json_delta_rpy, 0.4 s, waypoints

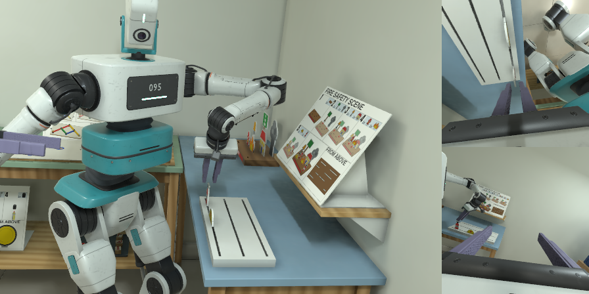R 276 -421 344, 70 71 -7, 71 -68 21, 128. L 262 154 124, -34 33 -88, -69 -72 0, 22. Base. Camera 1070 -884 639, -57 77 -29, 78 62 9

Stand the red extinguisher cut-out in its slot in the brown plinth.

{"right": {"position": {"x": -0.1, "y": 0.0, "z": 0.0}, "rotation": {"roll": 0.0, "pitch": 0.0, "yaw": -0.1}}, "left": {"position": {"x": -8.0, "y": 9.3, "z": -59.4}, "rotation": {"roll": -0.4, "pitch": -0.5, "yaw": 0.0}}}
